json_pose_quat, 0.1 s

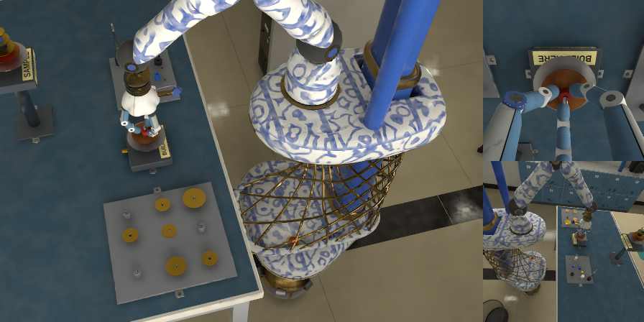R 509 13 892, 1 0 -100, 49 87 1, 19, tips 0 -16 147, 16 8 147, -16 9 147. Base. Camera 525 939 2028, -17 -55 -82, -97 25 3
{"arm": {"position": [0.509, 0.013, 0.892], "rotation": [0.002, 0.253, 0.967, 0.002], "gripper": 0.019, "thumb": [0.000, -0.016, 0.147], "index": [0.016, 0.008, 0.147], "middle": [-0.016, 0.009, 0.147]}, "base": [0.000, 0.000, 0.000]}

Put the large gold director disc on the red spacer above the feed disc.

{"arm": {"position": [0.509, 0.013, 0.893], "gripper": 0.042, "thumb": [0.000, -0.030, 0.147], "index": [0.027, 0.015, 0.147], "middle": [-0.028, 0.016, 0.147]}}
